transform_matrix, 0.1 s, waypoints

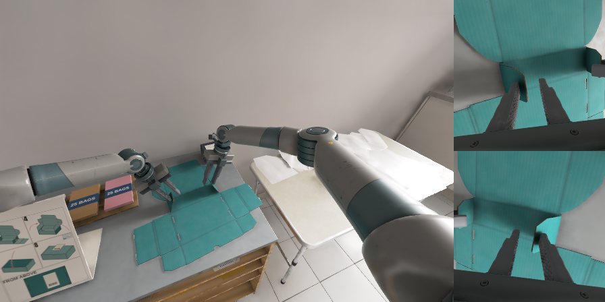R 713 -80 77, -8 36 -93, 21 -90 -37, 36. L 675 87 77, 9 -36 -93, 21 -90 37, 35. Base. Camera 141 -21 718, 76 -19 -63, -25 -97 0
right matrix: 0.973 0.214 -0.083 0.713 0.229 -0.904 0.360 -0.080 0.002 -0.370 -0.929 0.077; gripper: 0.036
left matrix: 0.974 0.210 0.088 0.675 0.228 -0.905 -0.360 0.087 0.004 0.371 -0.929 0.077; gripper: 0.035
base: 0.000 0.000 0.000

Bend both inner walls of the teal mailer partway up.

right matrix: 0.973 0.216 -0.077 0.710 0.229 -0.920 0.319 -0.144 -0.002 -0.328 -0.945 0.103; gripper: 0.042
left matrix: 0.974 0.215 0.074 0.643 0.228 -0.919 -0.322 0.143 -0.001 0.331 -0.944 0.103; gripper: 0.045
